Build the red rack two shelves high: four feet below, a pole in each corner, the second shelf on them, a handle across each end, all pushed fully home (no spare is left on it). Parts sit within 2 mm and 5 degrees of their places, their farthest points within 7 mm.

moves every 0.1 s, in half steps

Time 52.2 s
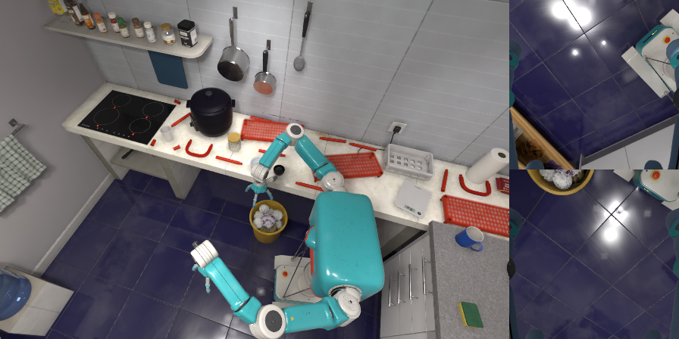C555 R505807429500600500464500407126t500427623i572500623m500572623r428500623e552751486 L458767320499600500510500599126t500573623i573500623m500427623r427500623e511736272

L504496499 B550552477
B557551476
B563550476
B567549476
B571548476
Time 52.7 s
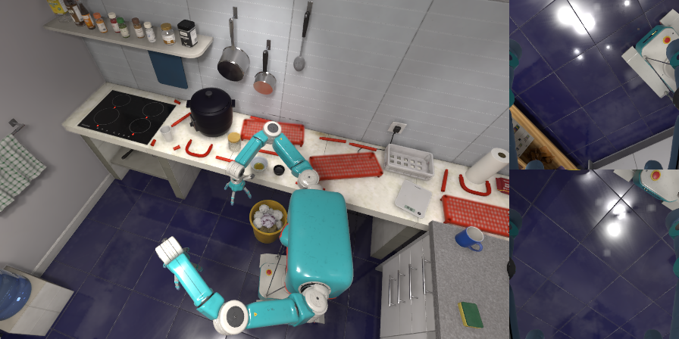C555 R475807432500600500464500407126t500427623i572500623m500572623r428500623e523751489 L427767323499600500510500599126t500573623i573500623m500427623r427500623e482736275

B573546475
B575545475
B575544475
B573542474
B570541474
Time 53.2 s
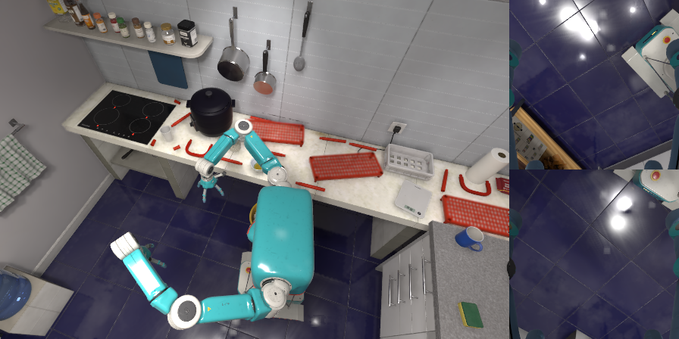C555 R441807435500600500464500407126t500427623i572500623m500572623r428500623e486751493 L394767326499600500510500599126t500573623i573500623m500427623r427500623e445736279

B567540474
B562539473
B556538473
B549537473
B541536473
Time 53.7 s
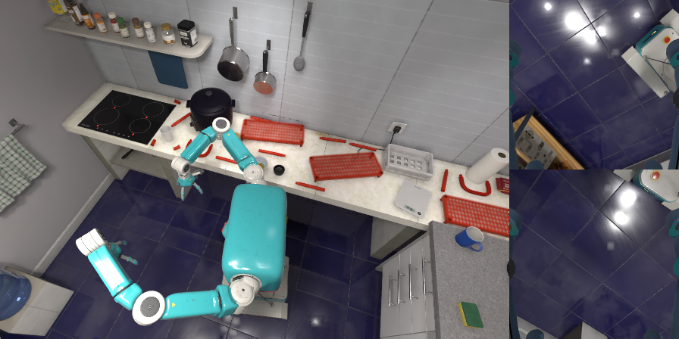C555 R411807438500600500464500407126t500427623i572500623m500572623r428500623e457751496 L363767329499600500510500599126t500573623i573500623m500427623r427500623e417736282

B533536473
B524536473
L504496501 B515536473
B511536471
R506496502 B515535474
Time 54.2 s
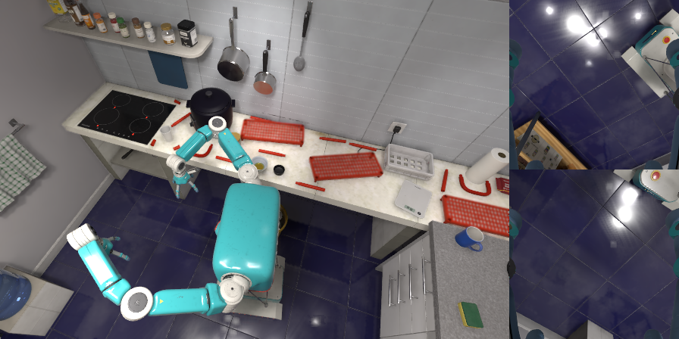C555 R406807441500600500462500408126t500427623i572500623m500572623r428500623e452751497 L356766333499600500512500599126t500573623i573500623m500427623r427500623e406736285

B522534470
B530533457
B537531444
R505498504 L505496504500502500500 B544529435
L503496503 B551526429
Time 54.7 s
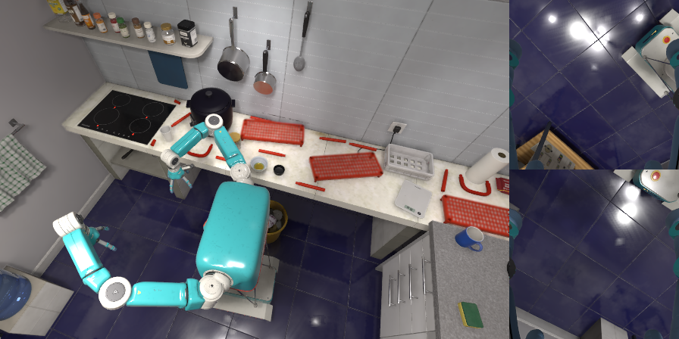C555 R396807450500600500454500411126t500427623i572500623m500572623r428500623e446751502 L337766347499600501521499598126t500573623i573500623m500427623r427500623e386736293

R497498501 B557523422
B561521416
R501498503 B565518413
B569514412
B571511408
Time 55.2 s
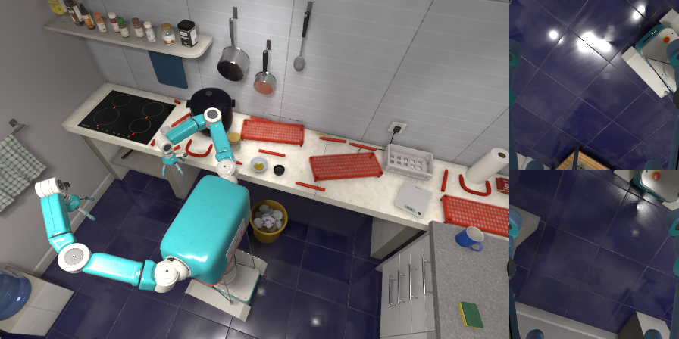C555 R383807474500600500436500423126t500427623i572500623m500572623r428500623e444751514 L304766386499600501542499591126t500573623i573500623m500427623r427500623e342736322

L499500504 B571507405
R502498501 B571503406
B570499411
B568496418
B566493427
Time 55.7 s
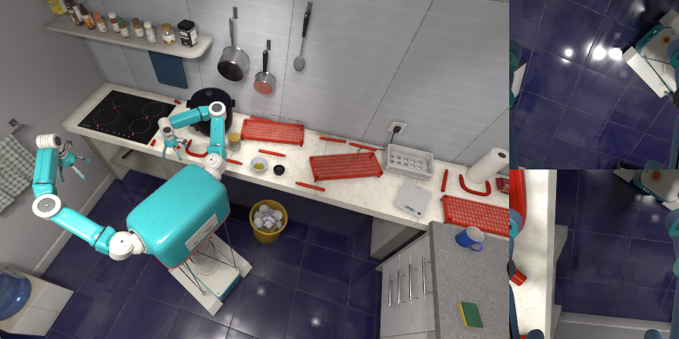C555 R381807503500600500418500442126t500427623i572500623m500572623r428500623e450751526 L281767439500600501564499577126t500573623i573500623m500427623r427500623e298736371

B563491439
B559489454
R500498500 B554487468
L501496496 B548486479
B541485486
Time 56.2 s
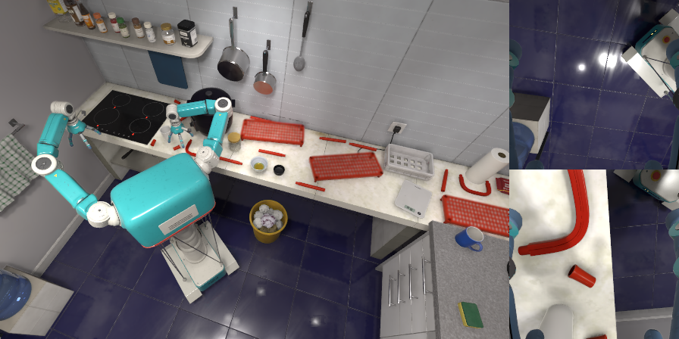C555 R385807531500600499406500465126t500427623i572500623m500572623r428500623e458751535 L272767494500600501581500558126t500573623i573500623m500427623r427500623e273736421

R502494494 L503494492 B534484493
B528483501
L502496494500498500500 B520483507
R503498499 B512482513
R503496497
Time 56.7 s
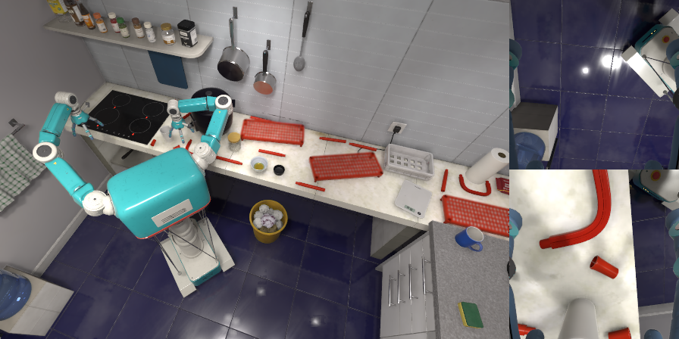C555 R384807539500600499405500469126t500427623i572500623m500572623r428500623e458751540 L270767507500600500583500555126t500573623i573500623m500427623r427500623e266736438

R501496496
hold
hold
hold
hold
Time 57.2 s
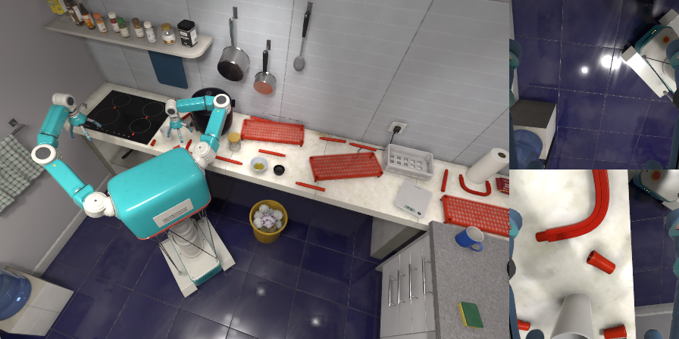C555 R382807539500600500406500467126t500427623i572500623m500572623r428500623e455751542 L269766505500600501582500557126t500573623i573500623m500427623r427500623e266736435

Lt500496500i499500499m500501499r501500499 B500500500
Lt500491502i491500502m500509502r509500502
Lt500483505i481500505m500519505r519500505
Lt500482504i481500504m500519504r519500504
Lt500485502i481500503m500517503r519500503
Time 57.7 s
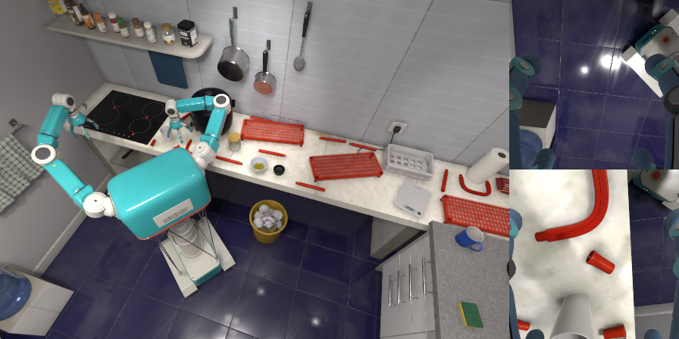C555 R382807539500600500406500467126t500427623i572500623m500572623r428500623e455751542 L269767505500600501582500557097t500555628i556500627m500444627r444500627e266736435

Li481500501m500512501r514500501
Lt500493499i481500500m500509500r511500500
Lt500492499i481500499m500507499r508500499
Lt500491498i482500498m500506499r506500499
Lt500489496i482500496m500505498r506500498
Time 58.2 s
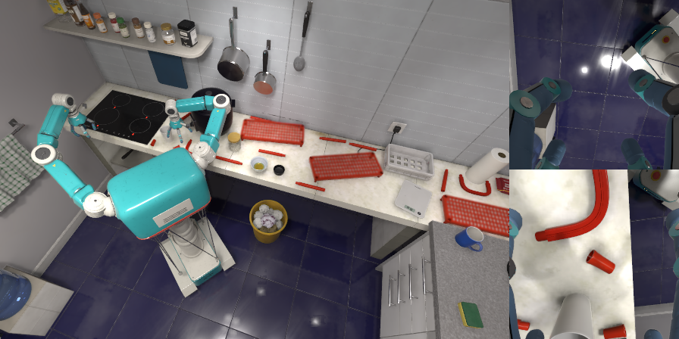C555 R382807539500600500406500467126t500427623i572500623m500572623r428500623e455751542 L268766505500600501582500557073t500543626i532500627m500456627r458500627e266736435

L503496499i482500495m500505498r505500498
Li483500494m500505498r505500498
Li484500493m500505498r505500498
Li484500492m500504498
Li485500491
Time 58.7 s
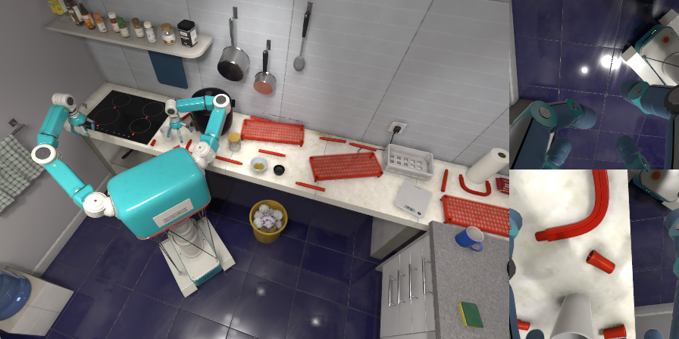C555 R382807539500600500406500467126t500427623i572500623m500572623r428500623e455751542 L269766505500600501582500557057t500535623i505500617m500464624r466500624e266736435

L503494497i486500490r501500499
Li487500489
Li488500488
Li489500487
Li491500488
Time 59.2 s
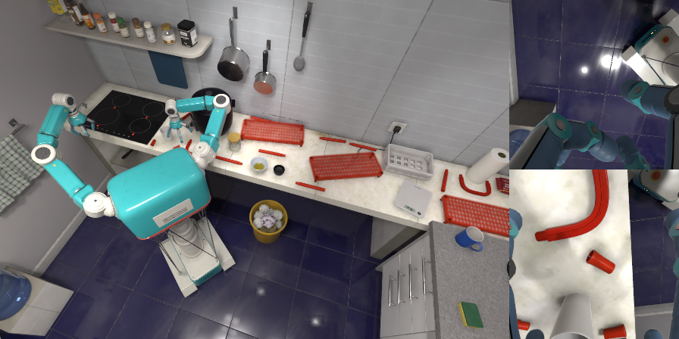C555 R382807539500600500406500467126t500427623i572500623m500572623r428500623e455751542 L269766505500600501582500557056t500535623i488500603m500465623r467500623e266736435

R510496497 L508502501501496498500i494500489
R523496495 L521512507504490495500i496500491
R543498492 L538524513505484491500i498500493
R564498486 L552532516505478487500i499500493
R577496484 L561534519505472485500i500500494
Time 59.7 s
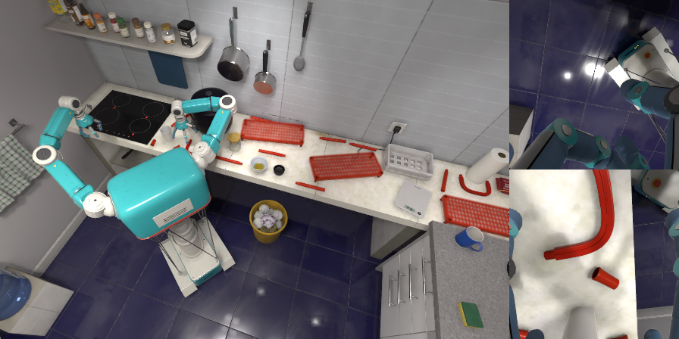C555 R393807537500600500406500467126t500427623i572500623m500572623r428500623e464750539 L278772508508600505573491568056t500535623i482500588m500465623r467500623e265739436

R581496486 L563536520506468483500i500500494
R568498486 L565540520507468481500i501500494
R548498489 L567542521505468480500i501500494
R527496495 L566540523503470480500
R511496498 L566540523503470480500
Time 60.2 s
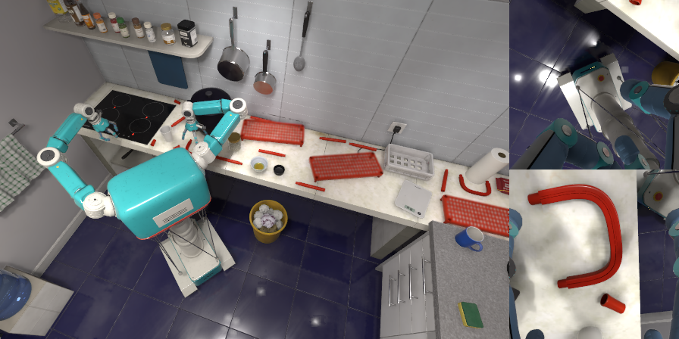C555 R407807535500600500406499467126t500427623i572500623m500572623r428500623e479748530 L296784515523596513547477585056t500535623i483500580m500465623r467500623e264746439

R503498499 L567540521503470480500
L565540520501470479500
L564540522499470478500
L566542523500470477500
L566540523498470476500
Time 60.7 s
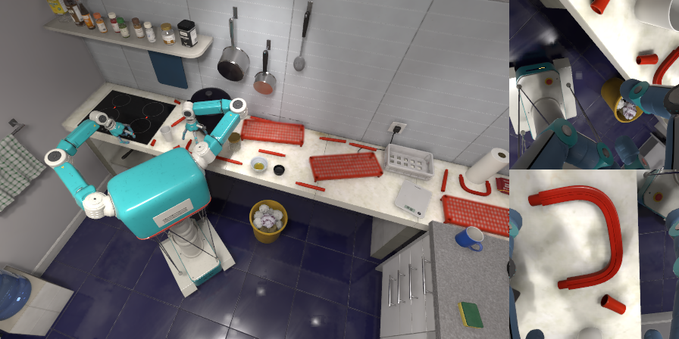C555 R407807535500600499406500467126t500427623i572500623m500572623r428500623e479748530 L315796521538590522515471595056t500535623i483500579m500465623r467500623e265754443

L567540521497472478500
L567540521497472478500
L564540522496472475500
L564542522494474475500
L564542522494474475500
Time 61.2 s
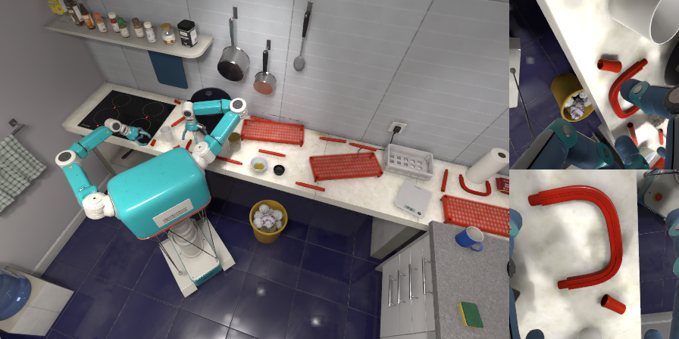C555 R407807535500600499406500467126t500427623i572500623m500572623r428500623e479748530 L333807528551581529484476596056t500535623i483500579m500465623r467500623e270764448

L567540521494474475500
L567540521492476474500
L564542522492478474500
L562542522491478476500
L557542520491480478500
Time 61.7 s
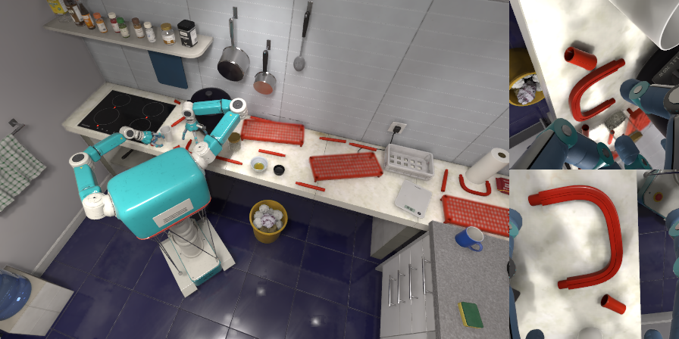C555 R407807535500600499406500467126t500427623i572500623m500572623r428500623e479748530 L352819534563570535459492591056t500535623i483500579m500465623r467500623e277775454

L550544515492484480500
L537544511494488485500
L521536505499492491500
L510524501499496496500
L502510501
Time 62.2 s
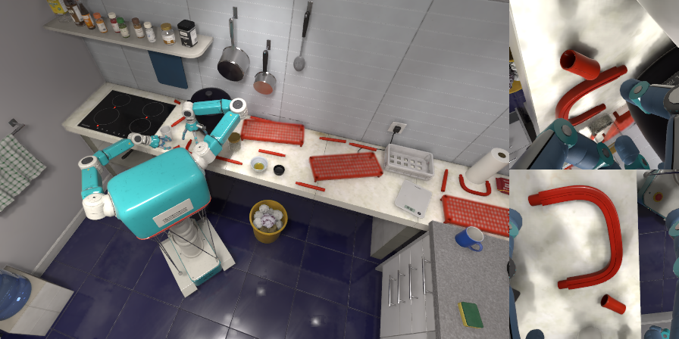C555 R407807535500600499406500467126t500427623i572500623m500572623r428500623e479748530 L358829537567564538451500587056t500535623i483500579m500465623r467500623e283785456

hold
hold
hold
hold
hold
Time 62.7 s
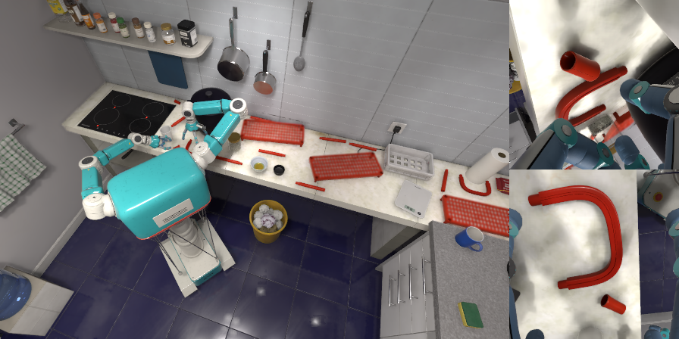C555 R407807535500600499406500467126t500427623i572500623m500572623r428500623e479748530 L358829537567564537451500587056t500535623i483500579m500465623r467500623e283785456

R503496499
hold
R501496498
hold
R501496498
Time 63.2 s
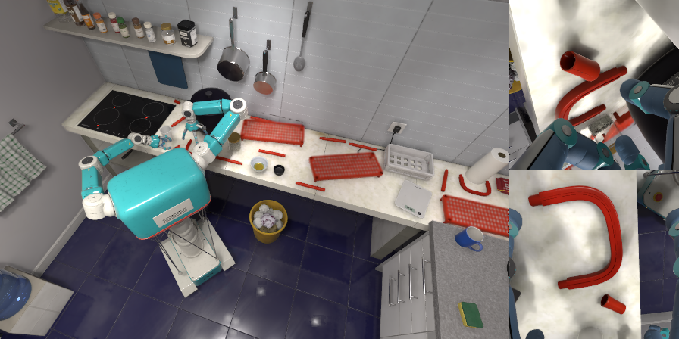C555 R407807535500600499406500467126t500427623i572500623m500572623r428500623e479748530 L358829537567564537451500587056t500535623i483500579m500465623r467500623e283785456

L503500499
L509512503
L518528508
L523544514501500498500
L525552515
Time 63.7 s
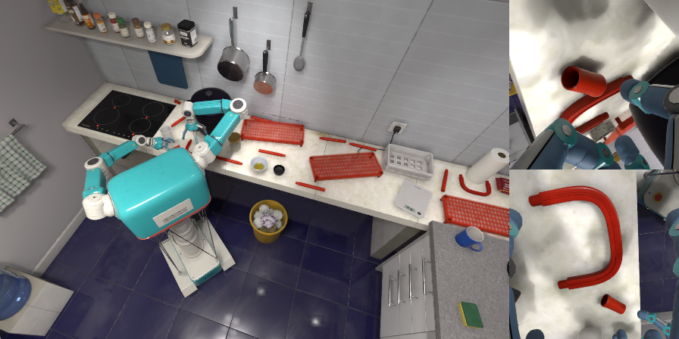C555 R407807535500600499406500467126t500427623i572500623m500572623r428500623e479748530 L362835539567564537451500587056t500535623i483500579m500465623r467500623e288789457

L521546512
L514536507502500501500
L509526503
L506516502
L503506499
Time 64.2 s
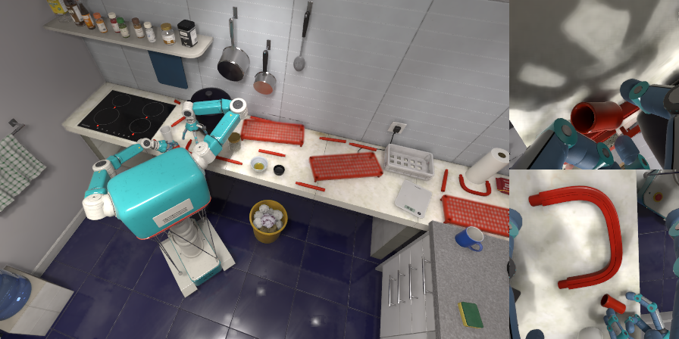C555 R407807535500600499406500467126t500427623i572500623m500572623r428500623e479748530 L365845541567564538451500587056t500535623i483500579m500465623r467500623e295796458

L501500498
hold
hold
Lt500496502m500504501
hold
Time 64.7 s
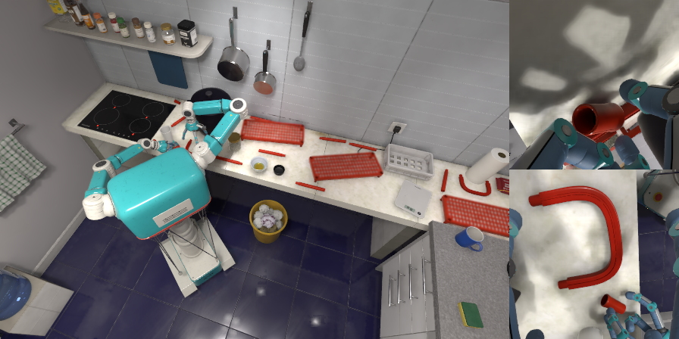C555 R407807535500600499406500467126t500427623i572500623m500572623r428500623e479748530 L365846541567564538451500587055t500534623i483500579m500466623r467500623e295796458

Lt500496502
Lt500494501m500504501
Lt500493501m500504501
Lt500492500
Lt500491499m500504501
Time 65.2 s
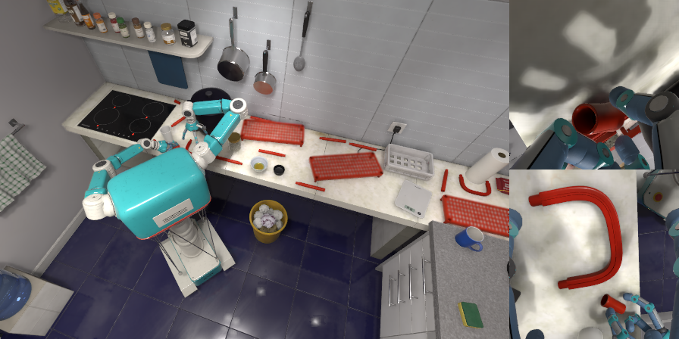C555 R407807535500600499406500467126t500427623i572500623m500572623r428500623e479748530 L365846541567564538451500587039t500524625i483500579m500472625r467500623e295796458

Lt500490498m500504501
Lt500491498m500504501
Lm500504501
Lm500504500
Lm500504500
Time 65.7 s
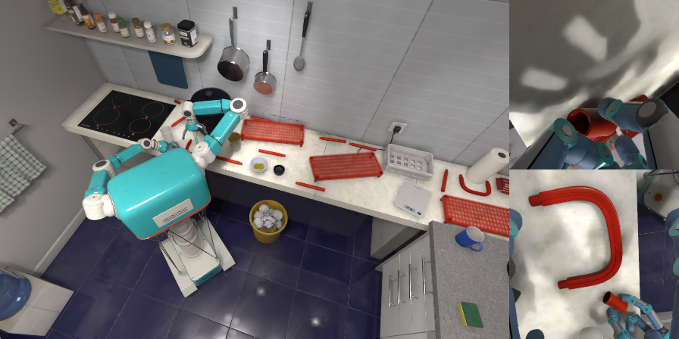C555 R407807535500600499406500467126t500427623i572500623m500572623r428500623e479748530 L365846541567564538451500587023t500514623i483500579m500477626r467500623e295796458

Lm500505500
Lm500505500
Lm500506499
Lm500503498
Lm500507498
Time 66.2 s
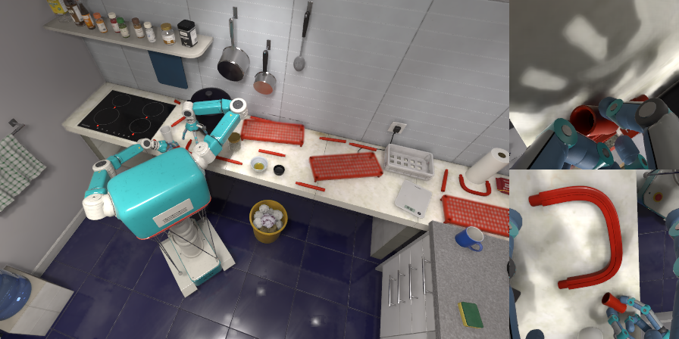C555 R407807535500600499406500467126t500427623i572500623m500572623r428500623e479748530 L365846541567564538451500587020t500514624i483500579m500481626r467500623e295796458

Lt500498499m500507498
hold
Lt500496498
Lt500495497
Lt500494497
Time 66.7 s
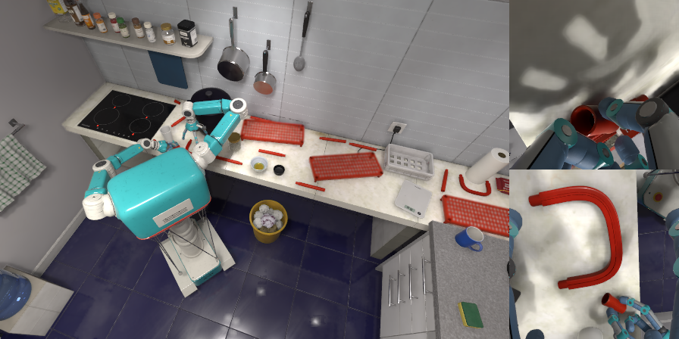C555 R407807535500600499406500467126t500427623i572500623m500572623r428500623e479748530 L365846541567564538451500587018t500514623i483500579m500482626r467500623e295796458

hold
hold
hold
L497482497
L491464495
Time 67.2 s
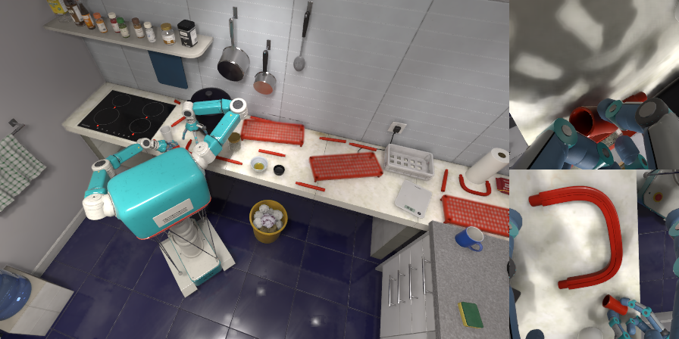C555 R407807535500600499406500467126t500427623i572500623m500572623r428500623e479748530 L365843541567564538451500587018t500513623i483500579m500482626r467500623e295795458

L487442494
L491426490
L494416492
L498414495
L499424497
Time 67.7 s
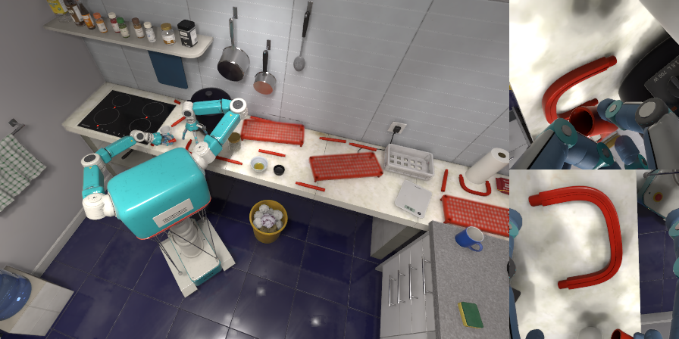C555 R407807535500600499406500467126t500427623i572500623m500572623r428500623e479748530 L363823539567564538451499587018t500513623i483500579m500482626r467500623e287783459

L501442498
L501470496
L501490498
hold
hold
hold
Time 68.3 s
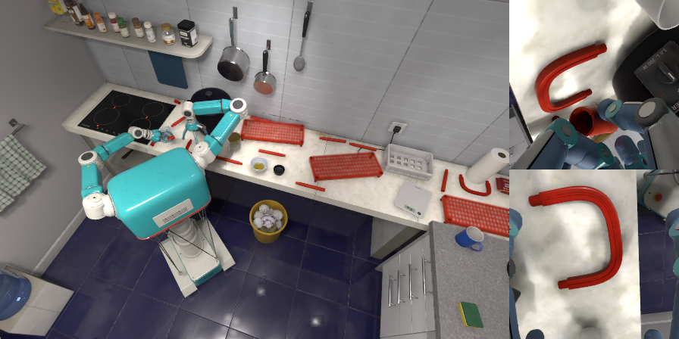C555 R407807535500600499406500467126t500427623i572500623m500572623r428500623e479748530 L363818539567564538451500587018t500513623i483500579m500482626r467500623e286778459

B503500506
B509500517
B514501531
L496498501 B520502542
R496498501 B525503550
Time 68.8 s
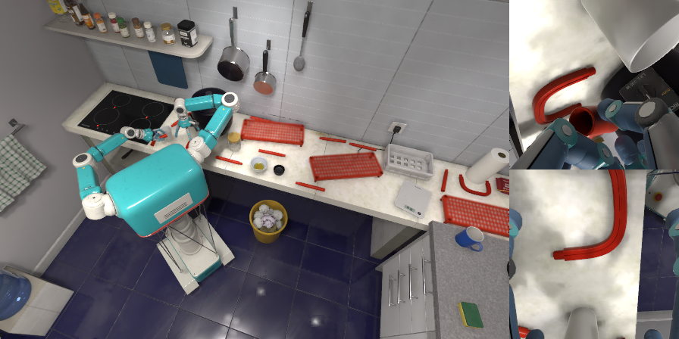C555 R391806542500600500409499458126t500427623i572500623m500572623r428500623e467748543 L346817542563564545442499582018t500513623i483500579m500482626r467500623e280778456

B529504555
B533506559
B537508559
B538509556
B539511556
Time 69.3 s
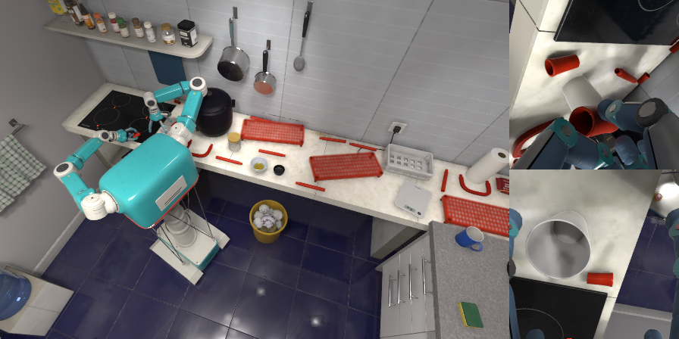C555 R343807556500600499425500433126t500427623i572500623m500572623r428500623e418748576 L301818543548564561421500562018t500513623i483500579m500482626r467500623e262778441

L501498498 B538513553
B536515551
B533517547
B530519540
B525521531
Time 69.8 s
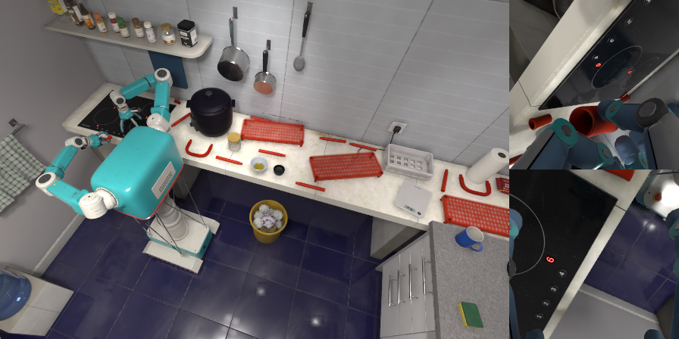C555 R297807558500600499445500417126t500427623i572500623m500572623r428500623e362748597 L259818534530563571408500540018t500513623i483500579m500482626r467500623e248778425

R503498499 B520523523
B516525513
B511526501
L506496502 B505527489
hold
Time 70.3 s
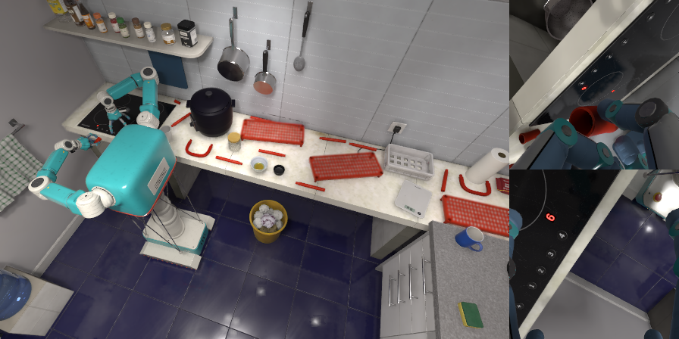C555 R284807557501600499450500414126t500427623i572500623m500572623r428500623e341748601 L248818532527563573406500535018t500513623i483500579m500482626r467500623e243778419

hold
hold
hold
L498498499
hold
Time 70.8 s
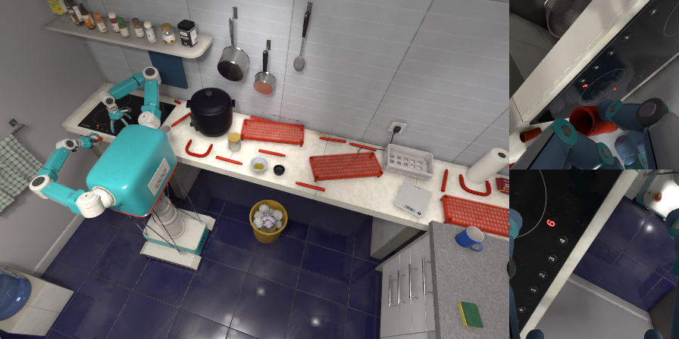C555 R285807557500600499450500414126t500427623i572500623m500572623r428500623e343748601 L249818532527564573406500535018t500513623i483500579m500482626r467500623e243778421

hold
hold
hold
Rt500501500i499500500m500499500r501500500 B500500500
Rt500503500i496500501m500496501r504500501
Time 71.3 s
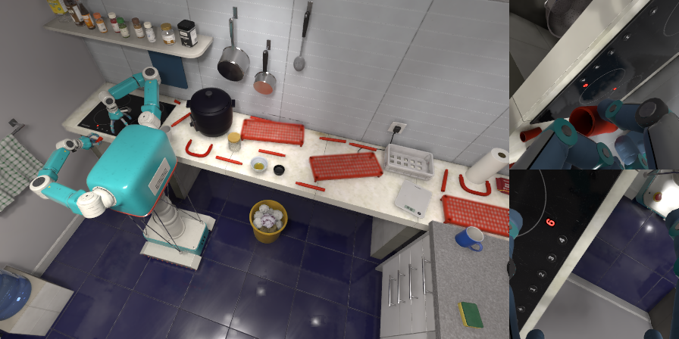C555 R285807557500600499450500413126t500428623i572500623m500572623r428500623e343748601 L249818531526564573406500534018t500513623i483500579m500482626r467500623e243778420

Rt500520505i481500505m500481505r519500505
Rt500525506i481500505m500481505r519500505
R502498501t500524505i482500504m500481504r519500504 L502498501
Rt500516501i488500501m500482502r519500502
Ri492500500m500486501r519500501 L504496501
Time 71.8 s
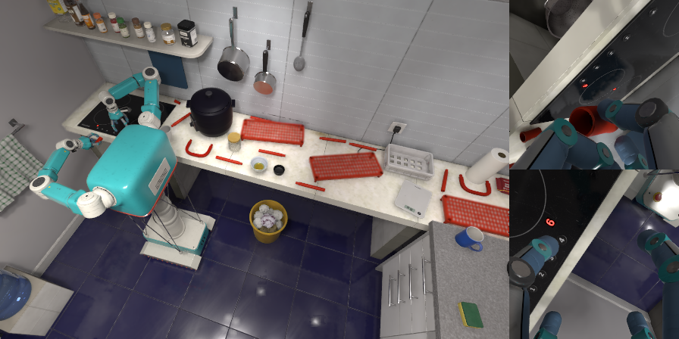C555 R285807557500600499450500413077t500457629i550500628m500547629r453500629e343748601 L249818531526564573406500534018t500513623i483500579m500482626r467500623e243778420

Rt500506498i494500499m500489499r519500499
R502498501t500507498i494500499m500493499r519500498
Rt500510496i494500498m500494498r518500496
Rt500510495i494500498m500494498r518500495
Rt500507497i494500498m500494498r517500494
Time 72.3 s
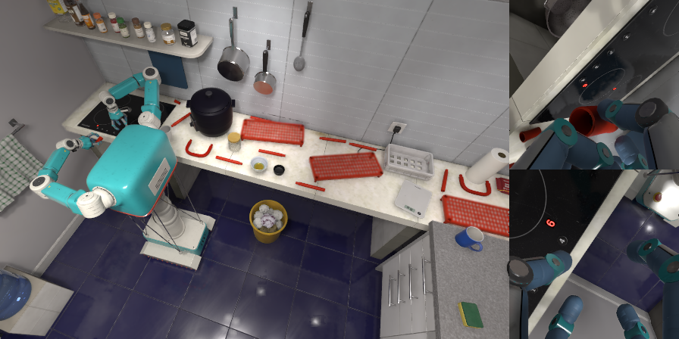C555 R285807557500600499450500413052t500470624i540500626m500535627r480500625e343748601 L249818532526564573406500534018t500513623i483500579m500482626r467500623e243778421

Ri494500498m500494498r517500493 L501498498
R500496500i494500498m500495498r516500492
R497498509504502501500i495500498m500495497r515500491 L501498498
R493498525507502505500r514500490 L501496498
R490500547512504508500r514500489
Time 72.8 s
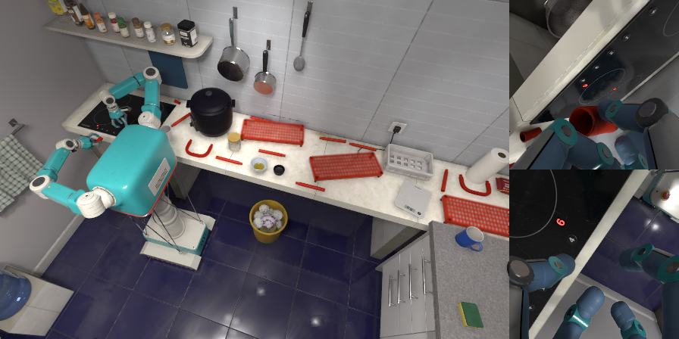C555 R284807561498600503449502414043t500472624i534500623m500528623r503500613e344748601 L249818531526564573406500534018t500513623i483500579m500482626r467500623e243778420

R488502570519506511500r513500489
R491504588524506510500r512500488
R494504597526504509500r509500489
R501506600530502506500r506500491
R508504600532500505500r503500493
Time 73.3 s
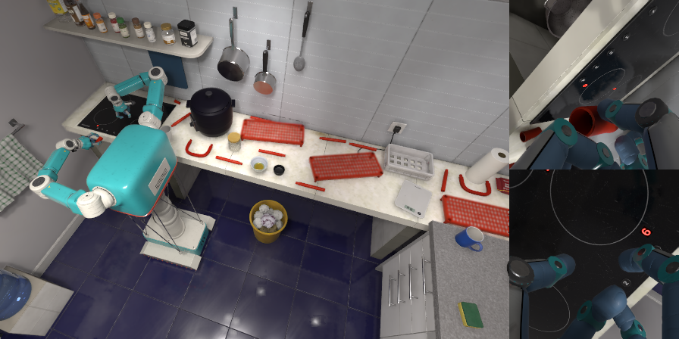C555 R282809587491596527445518419042t500472624i533500623m500528623r517500597e352748601 L249818531526564573406500534018t500513623i483500579m500482626r467500623e243778420

R513504602535500504500r502500494
R520504600535498502500r501500494
R525504598534496499500r501500494
R531504595535494497500r500500495
R534506592535494495500r500500495
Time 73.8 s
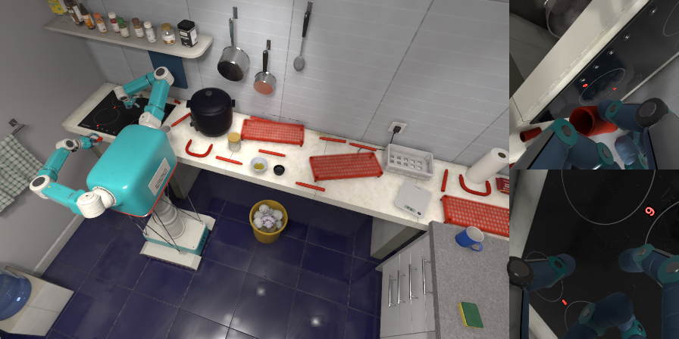C555 R288810613490584554447541426042t500472624i533500623m500528623r519500590e362747600 L249818531526564573406500534018t500513623i483500579m500482626r467500623e243778420

R538506587534492493500r500500495
R540506581534490488500r499500495
R541504578534488488500r499500495
R541504571532488488500r499500495
R542504568532488486500r499500496
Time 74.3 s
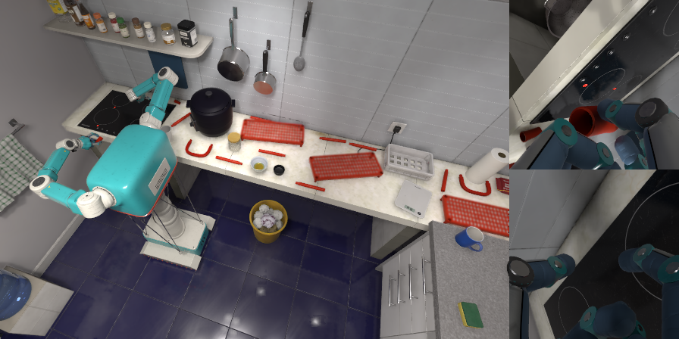C555 R300812638491562578461570440042t500472624i533500623m500528623r518500581e369746598 L249818531526564573406500534018t500513623i483500579m500482626r467500623e243778420

R540504561531486483500
R538504555529486483500
R537506551527486482500
R537504547526484481500
R536504542526484479500
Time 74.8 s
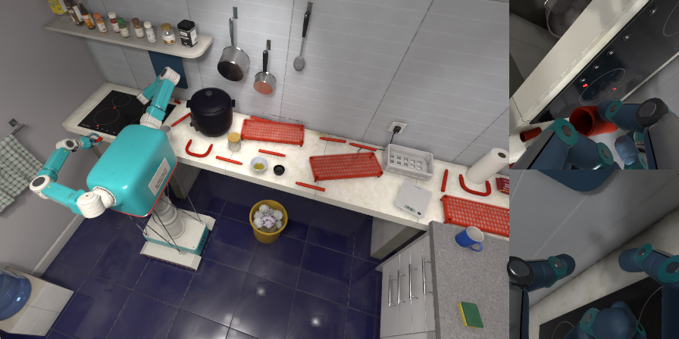C555 R310813653488541591483589458042t500472624i533500623m500528623r517500579e372745597 L249818531526564573406500534018t500513623i483500579m500482626r467500623e243778420

R534504537526484479500
R531504534524482479500
R530504529523482476500
R529502527521482476500
R526502524519482475500
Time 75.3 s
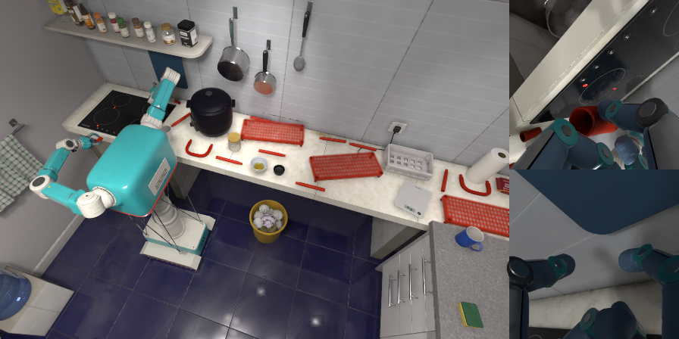C555 R317815661481525595507597476042t500472624i533500623m500528623r517500579e373746597 L249818531526564573406500534018t500513623i483500579m500482626r467500623e243778420

R525498519519482475500
R524496517519482475500
R523492514519482475500
R521492512517484476500
R513492506509490486500
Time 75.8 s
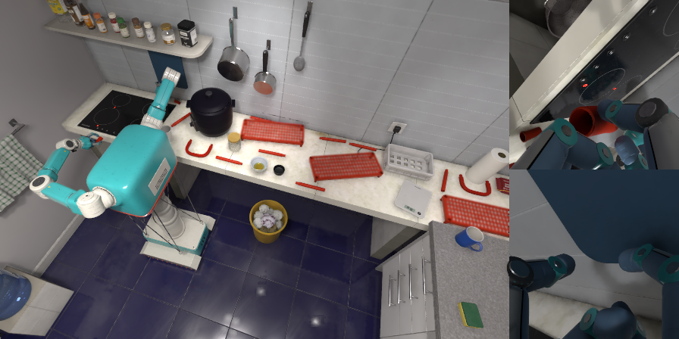C555 R323814666469514594534594497042t500472624i533500623m500528623r517500579e374745596 L249818531526564573406500534018t500513623i483500579m500482626r467500623e243778420

hold
R502498501500500500500
hold
R502498501501498498500
R509494503506492487500
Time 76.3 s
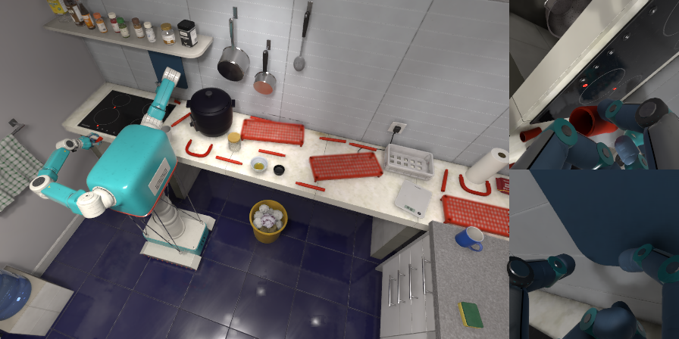C555 R323814666468514594535594498042t500472624i533500623m500528623r517500579e374745596 L249818531526564573406500534018t500513623i483500579m500482626r467500623e243778420

R517490506514486477500
R520490505515482474500
R518490504514480473500
R516492501512480472500
R517496500512480470500
